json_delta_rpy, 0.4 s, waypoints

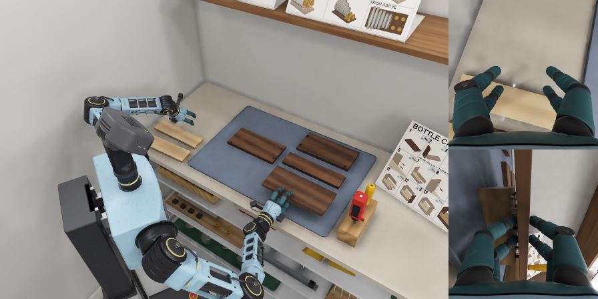R 590 23 72, 87 49 0, 0 1 100, 15, tips 19 -15 131, 19 16 131, -19 15 132, -19 -15 131. L 380 644 79, 41 40 -82, 71 -71 0, 70, tips 19 43 131, 19 -43 131, -19 -43 131, -19 43 131. Base. Camera 82 -797 1291, 22 67 -71, 92 -39 -8

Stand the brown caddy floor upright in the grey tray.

{"right": {"position": {"x": 0.1, "y": -0.1, "z": -0.3}, "rotation": {"roll": 0.7, "pitch": 0.2, "yaw": 0.5}, "grip": 0.00, "thumb": {"thumb_x": 0.0, "thumb_y": 25.1, "thumb_z": -13.5}, "index": {"index_x": 0.0, "index_y": -36.5, "index_z": -23.4}, "middle": {"middle_x": 0.0, "middle_y": -38.4, "middle_z": -25.8}, "ring": {"ring_x": 0.0, "ring_y": 36.2, "ring_z": -23.4}}, "left": {"position": {"x": 0.3, "y": -0.8, "z": 0.3}, "rotation": {"roll": 0.1, "pitch": 0.0, "yaw": 0.1}, "grip": 0.63, "thumb": {"thumb_x": 0.0, "thumb_y": 0.2, "thumb_z": 0.0}, "index": {"index_x": 0.0, "index_y": -0.3, "index_z": 0.0}, "middle": {"middle_x": 0.0, "middle_y": 0.1, "middle_z": 0.1}, "ring": {"ring_x": 0.0, "ring_y": 0.2, "ring_z": 0.0}}, "base": {"forward": 0.1, "left": -0.1, "turn_left": 0.0}}
